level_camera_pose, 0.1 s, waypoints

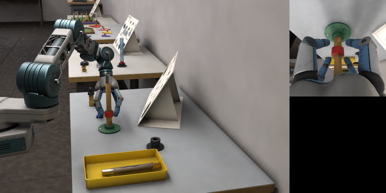R -152 562 1318, 10 84 -54, 80 -39 -45, 69, tips 0 -44 157, 44 0 157, 0 44 157, -44 0 157. Base. Camera 642, 0 35 94, 100 -1 0
R462640580510584446580461455069t500500500i500500500m500500500r500500500 B500500500

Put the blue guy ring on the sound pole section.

R460640582517584449586462467076t500497500i503500500m500504500r497500500
